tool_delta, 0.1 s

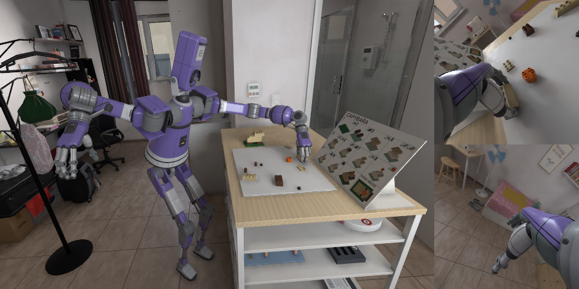R -437 288 594, 0 100 0, -7 -1 -100, 96, tips 15 -12 123, 21 106 124, 4 106 125, -13 107 122. L 428 531 1053, 0 100 0, 0 0 100, 61, tips 15 -8 124, 24 -85 125, 7 -84 125, -10 -40 66. Base. Camera 553, -2 38 93, 100 6 0

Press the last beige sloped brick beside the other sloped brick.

R500500500t500500500 L500501502500500500482t502467494i499515498m499513497r500500497
